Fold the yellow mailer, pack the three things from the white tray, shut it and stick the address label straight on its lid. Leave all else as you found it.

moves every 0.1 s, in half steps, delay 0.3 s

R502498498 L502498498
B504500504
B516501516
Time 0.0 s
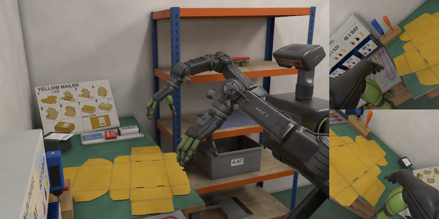C515 R494595569499600499406499466096t515488623i521606624m504606625r487607622l472604602e571544632 L522594455500600500594500534096t515512623i521394624m504394625r487393622l472396602e600581421

B530503530
B540504540
B546505546
B545505545
R506494501 B539504539
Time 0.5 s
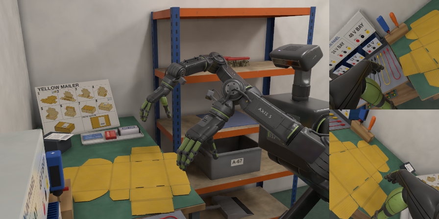C515 R482595553499600499409499459096t515488623i521606624m504606625r487607622l472604602e553544621 L519594441500600500591500541096t515512623i521394624m504394625r487393622l472396602e599581413

B527502528
B512501513
hold
hold
hold
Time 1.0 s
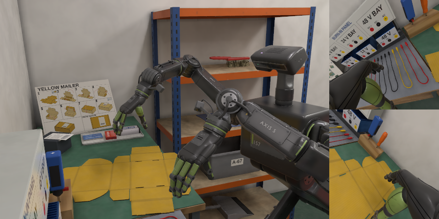C515 R464595524500600500415500448096t515488623i521606624m504606625r487607622l472604602e529544603 L515595418500600501585499552096t515512623i521394624m504394625r487393622l472396602e599581401

hold
hold
hold
hold
hold
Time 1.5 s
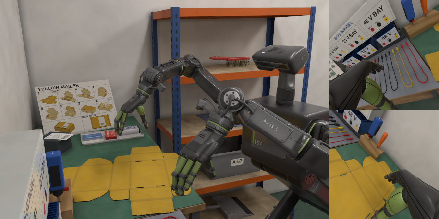C515 R465595525500600499415500448096t515488623i521606624m504606625r487607622l472604602e528544602 L516594419500600500585500552096t515512623i521394624m504394625r487393622l472396602e599581401

hold
hold
R502494498 L500494498
R502482498e500486498 L502484500e500486500
R502470500e498472500 L504472501e500474500
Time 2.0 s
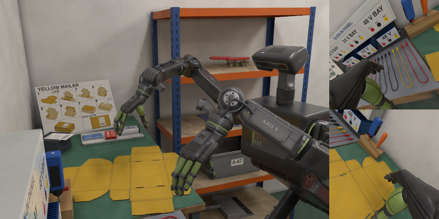C515 R465595525500600499415499448096t515488623i521606624m504606625r487607622l472604602e528544602 L516594419500600500585500552096t515512623i521394624m504394625r487393622l472396602e599581401

R502460500e498460500 L504462501e500464500
R502454500e500456498 L502454500e500456500
R502446500e500456498 L502446498e498452502
R504448501e500458498 L502448498e498454502
R504454499e500460498 L504454501e498458502
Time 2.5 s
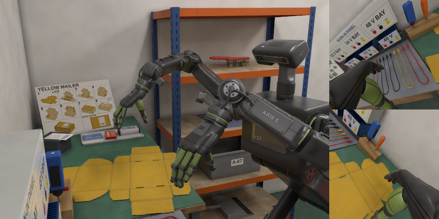C515 R465588525500600499415499448096t515488623i521606624m504606625r487607622l472604602e528538602 L516587419500600500585500552096t515512623i521394624m504394625r487393622l472396602e599576401

R504460499e498462498 L504460501e498464500
R502460498e498460498 L502460500e498462500
R502462500e498460500 L502462500e500462500
R502460500e498460500 L502460500e500460500
R504456501e498460500 L504458499e500460500
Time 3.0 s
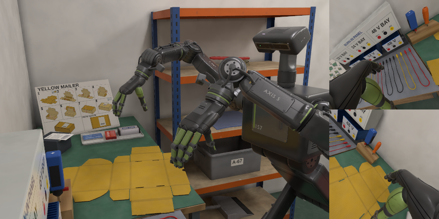C515 R465574525500600499415499448096t515488623i521606624m504606625r487607622l472604602e528525602 L516574419500600500585500552096t515512623i521394624m504394625r487393622l472396602e598562401

R504456501e498458498 L504456499e500458500
R502454498e498458498 L504454501e498458502
R502456498e498458498 L502456500e498458502
R502456500e498458498 L502456498e500458500
R504456501e500458498 L502456498e500458500
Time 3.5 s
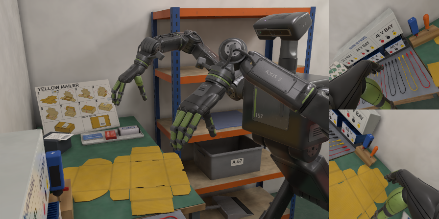C515 R465564525500600499415500448096t515488623i521606624m504606625r487607622l472604602e528515602 L516563419500600500585500552096t515512623i521394624m504394625r487393622l472396602e599553401

R504458501e498460498 L504460501e500462500
R504462499e498462498 L504464501e500464500
R502468498e497464497 L502468498e500468500
R502478500e496472499 L502478498e500476498
hold
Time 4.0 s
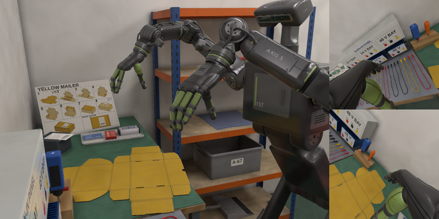C515 R465552525500600499415499448096t515488623i521606624m504606625r487607622l472604602e528502602 L516551419500600500585500552096t515512623i521394624m504394625r487393622l472396602e599539401

L504498501
hold
hold
hold
hold
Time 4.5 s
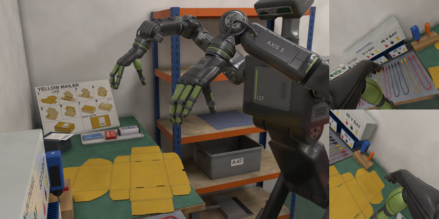C515 R465550525500600499415500448096t515488623i521606624m504606625r487607622l472604602e528498602 L516549419500600500585500552096t515512623i521394624m504394625r487393622l472396602e599536401

Li499500500m500507500r500502500
Li497500500m500533494r500520501l501508504
Li495500500m501556473r501552487l503537506
Li495500500m502552456r502563458l507561486
Lm502530460r502544447l507556457
Lm501509477r502516459l505528452
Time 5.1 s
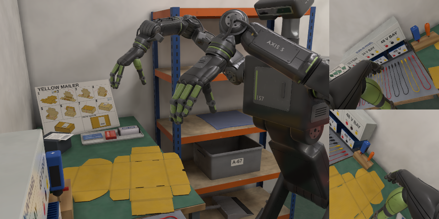C515 R465549525500600499415499448096t515488623i521606624m504606625r487607622l472604602e528498602 L516549419500600500585500552093t515512623i519394624m504414623r488405623l472400605e599536401

Lm501503491r501502485l501504470
Lm500500494r500500498l500499493
Lm500500496r500500498l500500498
Lr500499497
Ri499500500m500490500r500497501
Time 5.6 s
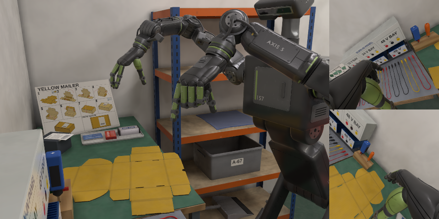C515 R465549525500600499415499448096t515488623i521606624m504606625r487607622l472604602e528498602 L516549419500600500585500552072t515512623i515395624m506457578r490460569l479461562e599536401

Ri497500500m500466493r500476499l501488505 Lr500500498l500500499
Ri495500500m501445471r501442481l505457504
Ri495500500m502450457r502439455l507437481
Rm502471460r503460449l506449455
Rm501491479l502476457
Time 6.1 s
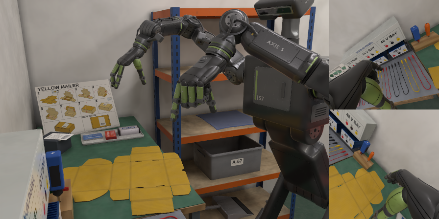C515 R465549525500600499415499448092t515488623i519606624m504584623r487592622l472598605e528498602 L516549419500600500585500552072t515512623i515395624m506457575r490460567l479461560e599536401

Rm501498492r501499487l500498476
Rm500500495l500500494
Rr500501496l501500496
Rm500500497
R501498506r500500498
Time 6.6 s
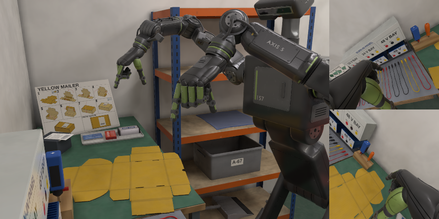C515 R465549525500600499415499448072t515488623i515605624m506544579r490540570l478539564e528498602 L516549419500600500585500552072t515512623i515395624m506457575r490460566l478461560e599536401

R496498520500504502500r500500499
R488498534500506502500
R483500550502508502500e502524529
R480502565501512504500e502534537
R477508577501514504500e507540544
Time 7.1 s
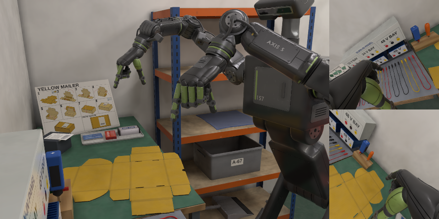C515 R464549527499600499414499449072t515488623i515605624m506544575r490540567l479539560e528499604 L516549418500600500585500552072t515512623i515395624m506457575r490460566l478461560e599536401

R475516587501514504500e508548547
R476524593502516502500e508558547
R479534598502518500500e508570547
R483546599502518500500e509578545
R486556593502518498500e509586541
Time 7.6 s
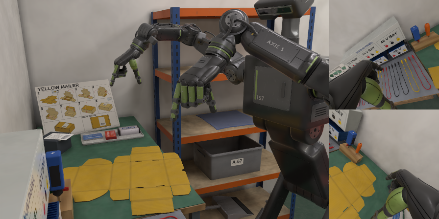C515 R457552546496600500409496459072t515488623i515605624m506544575r490540566l479539560e530509615 L516549419500600500585500552072t515512623i515395624m506457575r490460566l478461560e599536401

R492568584503520497500e507594532
R496580573503518495500
R502586558502516492500
R505592542502514490500e505606503
R509594524502512490500e500602490
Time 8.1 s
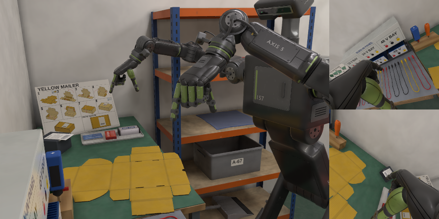C515 R452567572498600501403498475072t515488623i515605624m506544575r490540566l479539560e533533627 L516549419500600500585500552072t515512623i515395624m506457575r490460566l478461560e599536401

R513592507502510490500e498600479
R514588491502506490500e496594471
R516584475502504490500e494590462
R514574464502504490500e492584453
R514564456500502490500e491576449
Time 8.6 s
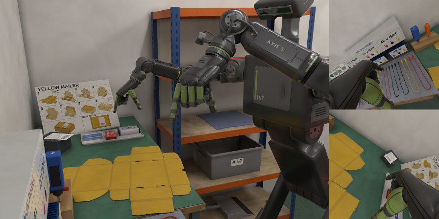C515 R453593581507600501401507488072t515488623i515605624m506544575r490540566l479539560e534563627 L516549419500600500585500552072t515512623i515395624m506457575r490460566l478461560e599536401

R515552452500500492500e493566449
R515542452501500494500e493556449
R514534454501498494500e494546454
R513526458e494536460
R510516465500498498500e495526466
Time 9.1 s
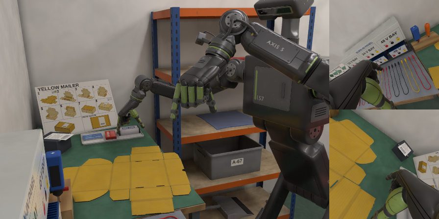C515 R456613571517599501402517490072t515488623i515605624m506544575r490540566l479539560e532585614 L516549419500600500585500552072t515512623i515395624m506457575r490460566l479461560e599536401

R507510475e495516474
R505504487500500498500e497510485
R505500495
hold
hold
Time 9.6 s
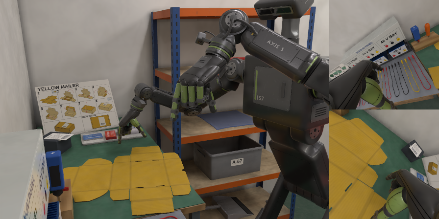C515 R459620561520598502403520489072t515488623i515605624m506544575r490540566l479539560e531594605 L516549419500600500585500552072t515512623i515395624m506457575r490460566l478461560e599536401

hold
hold
hold
R504494499
hold
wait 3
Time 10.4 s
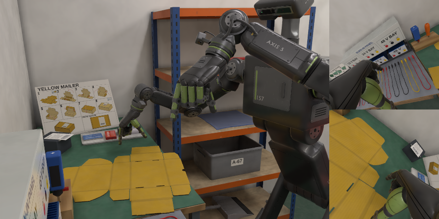C515 R459620560521598503403521489072t515488623i515605624m506544575r490540566l479539560e531595604 L516549419500600500585500552072t515512623i515395624m506457575r490460566l478461560e599536401

L486528519500506498500
L469558540500510498500t500499500i500501500
L463572549501512496500
L463570547501512496500t500499500
L463568547502512498500
L465568548502514498500t500499501i500501501
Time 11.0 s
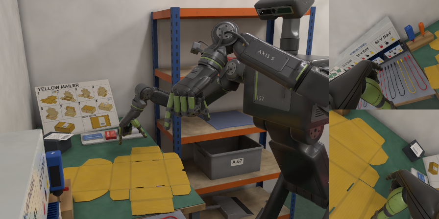C515 R459620560521598503403521489072t515488623i515605624m506544575r490540566l479539560e531595604 L511557424501600500588499548071t515512623i515395624m506457574r490460566l478461560e596539402

L465568546500514498500
L465568546500512498500e467528528
L463568547502512498500e467524530
L463568547502512498500t500498500i500501500
L465570548500512498500t500499500
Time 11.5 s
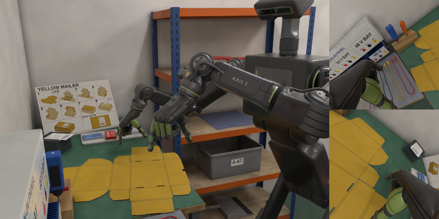C515 R459620560521598503403521489072t515488623i515605624m506544575r490540566l479539560e531595604 L499579439505600501593494535069t515510624i515396624m506457574r490460566l478461560e585550410

L463568547500512498500t500498501i500502501
L464568545502512498500i500500501
L465568546502512498500
L465568548500512498500
L463568547500514498500i500501500
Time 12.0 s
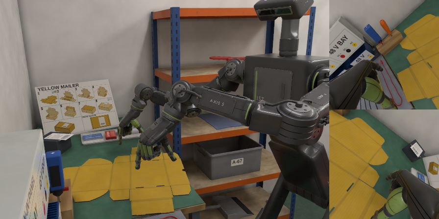C515 R459620560521598503403521489072t515488623i515605624m506544575r490540566l479539560e531595604 L489597451509600502596491525066t515508624i515398625m506457574r490460566l478461560e577557418

L463568547500514498500
L468564544500512498500e472512563
L482538527e481500541
hold
hold
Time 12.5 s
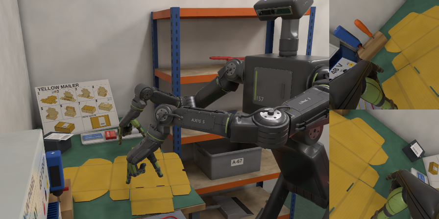C515 R459620560521598503403521489072t515488623i515605624m506544575r490540566l479539560e531595604 L477618465513599501599487512063t515508624i515403626m506457574r490460566l478461560e567565437

hold
hold
hold
L504496501
L504494499
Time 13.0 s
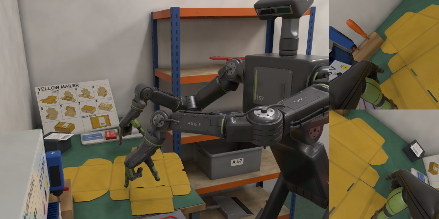C515 R459620560521598503403521489072t515488623i515605624m506544575r490540566l479539560e531595604 L477619466512599501599488511063t515508624i515403626m506457574r490460566l478461560e566565438

hold
hold
hold
hold
hold
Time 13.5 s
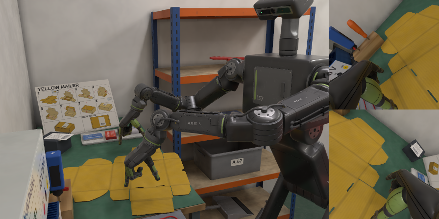C515 R459620560521598503403521489072t515488623i515605624m506544575r490540566l479539560e531595604 L477619466512599501599488511063t515508624i515403626m506457574r490460566l478461560e566565437

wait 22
R502500498t500503501i500498501 L504506501
R502504498t500505502i500495502 L504512501e496502507
R504506501 L502516498e496500507
R504506501i500493502 L500514498
R502506498t500517503i500479503m500500498r500500498l500501498 L502516500
R502506498t500505500i500497500m500499500r499500500l500501500 L502514500
R502506498i500500499m500499500 L502514498
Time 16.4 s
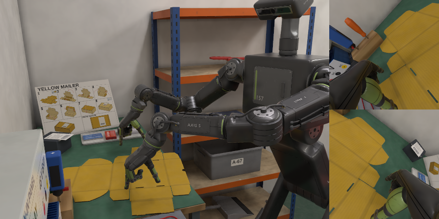C515 R459621560521598502403521489065t515492624i515602625m506544575r490540566l479539560e531595604 L476622466512599501599488511063t515508624i515403626m506457574r490460566l478461560e566565438

R502506498t500496498i500506498m500500501r500500501l500500501 L504514499
R504504501t500500499i500500499 L504512501
R504504501t500504500i500497500 L504510501
R502506498t500505500i500496500 L502510498
R502506498t500505500i500496500 L502510498
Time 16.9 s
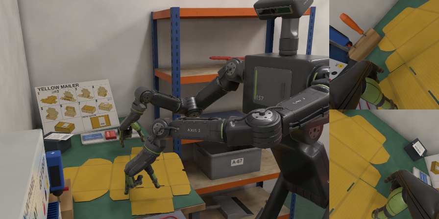C515 R459624560521598503403521489055t515499625i515594626m506543574r490540566l479539560e532596604 L476627466512599501599488511063t515508624i515403626m506457574r490460566l478461560e566567439

R502506498t500504500 L504510501
R504506499t500504500i500497500 L504508499
R504506499t500504500i500496500 L502508498
R502506498t500509500i500490500 L502508498
R502508500t500510500m500500499r500500499l500500499 L504506499
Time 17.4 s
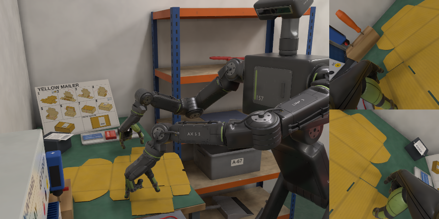C515 R459626560521598503403521489047t516504624i515589626m506544574r490540566l479539560e533597604 L476630466512599501599488511063t515508624i515403626m506457574r490460566l478461560e566569440

R502508500t501522498i502480498m500500497r500500497l500500497 L504506499
R502512498t500502500i500496500m499500500r500499500l501500500 L502506500
R504518499t499498500i499499500m500500501r500500501 L502506500
R504526499t499494501l500500502 L504506499
R502528500i499502500l500500501 L504506499i500495499
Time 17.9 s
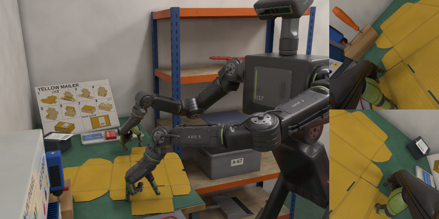C515 R459629560521598503403521489028t516517624i516577625m506544573r490540565l478539559e534598604 L476633466512599501599488511063t515508624i515403626m506457574r490460566l478461560e567571441

R502516500t500501500 L504506499i500494498
R504508499
Ri500502500 Li500494498
Li500493498
R506506499i500503501 L506506499
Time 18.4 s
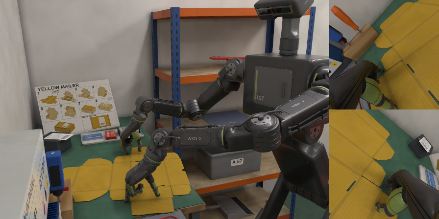C515 R459634560520598502403520489027t515517625i515574625m506544574r490540566l479539560e535599603 L476634466511599501599489511064t515508624i515402626m506457574r490460566l478461560e567571442

R521506498500498498500i500504501 L523506505500498498500i500492497
R538506496500496498500i500504501 L543506511501496496500
R546506494501492496500 L561504509501494496500e527506453
R549508492501488494500 L575502504500490498500e532506446
R547510490501488494500i502492500 L580502499500488498500i501502500e536508448
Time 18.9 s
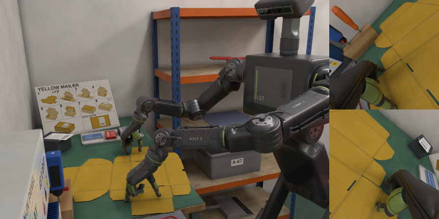C515 R460634560519598502403519489027t515518625i515577625m506544574r490540566l479539560e536599604 L478634466511599501599489512067t515508624i515396624m506457574r490460566l479461560e568572440

R544510485499488494500i502490500 L579502497501488496500i501502500
R541510480499486494500i503488500 L577502494501488496500i500501500
R537510479501486494500i503489500 L573504493501488496500i500501499
R531508480501488496500 L561506491501488496500i499502500
R527508479499490496500 L547506492501492496500
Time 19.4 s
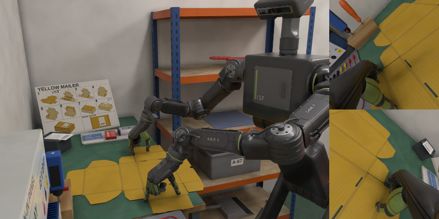C515 R469634558518598504404518480030t515517624i514582625m506544574r490540566l479539560e542600608 L495634468510599502597489520067t515508624i515396624m506457574r490460566l478461560e577574426

R518506485i502500500 L528506494i500500499
Ri501502500 Li500500499
R507506495i501503501 L506506499i500500499
Ri501504501
R507502495i501506501 L506502499i500500499
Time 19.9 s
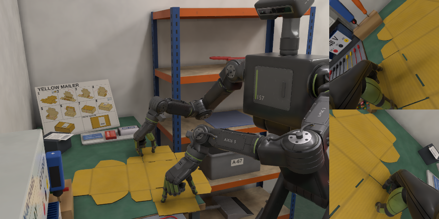C515 R475634555518598506406519472024t515517625i515571625m506544574r490540566l479539560e544601609 L508634466509600503596490528067t515508624i515395624m506457574r490460566l479461560e584576419

R504490499501502496500i501507501 L500484498i500500499
R500474502501506496500i501507501 L490466498501502496500i500500499
R494474509500508500500i500506501 L464468494500510498500i500499499e473470511
R493486515500510500500i499501500 L444486492500514500500i500499500e469478522
R493502515500512500500i499498500 L450504495500512500500i500499500
R492512510500510500500 L466516497500510500500i500499500
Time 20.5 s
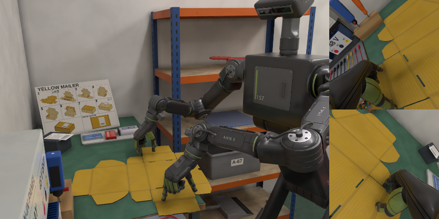C515 R475632555520598506406521474027t515518625i516577626m506544574r490540566l479539560e542600609 L507631466511599503596488527066t515508624i515398625m506457574r490460566l478461560e583574419

R497518505 L484524497
R502518500 L498526500
R504512499 L504516499
Ri500501500
L502506498
